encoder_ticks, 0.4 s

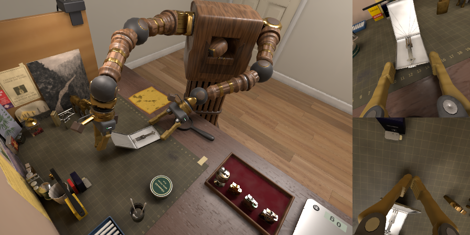R joints 106 34 40 37 -58 -65 -133, 646 -495 56, 21 -17 -96, -77 -63 -5, 0. L joints 79 -16 78 57 40 21 51, 533 -306 18, 47 -75 -46, -85 -53 0, 75. Torso joints 246. Camera 1036 -308 593, -70 9 -71, 4 99 9
3254,2431,2506,2470,1388,1314,538,0,2950,1867,2937,2701,2498,2291,2633,75,246

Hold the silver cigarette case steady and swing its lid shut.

3290,2441,2492,2535,1376,1318,577,0,2948,1864,2933,2697,2504,2289,2631,74,246
